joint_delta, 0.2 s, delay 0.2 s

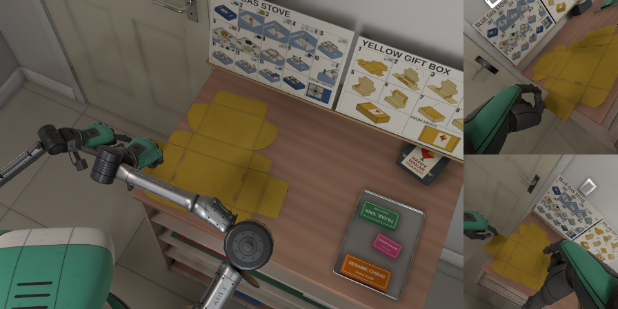R joints 120 15 -83 105 -102 97 -91, 424 74 327, 0 0 -100, 100 0 0, 72, tips 15 -12 123, 15 106 124, 6 44 74, -10 40 66, -22 39 60. L joints 20 60 -9 118 62 -63 7, 504 269 124, 10 -7 -99, -91 40 -12, 0, tips 32 -78 94, 29 -110 121, 5 -40 64, -10 -37 59, -22 -38 55. Torso joints 241. Base. Camera -6 -404 1437, 44 23 -87, 45 -89 -2

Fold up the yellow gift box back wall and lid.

Rt500500500i500500500m500500500r500500500l500501500 L616356357336457564359500t500500500i500500500m500500500r500500500l500500500 B500500500
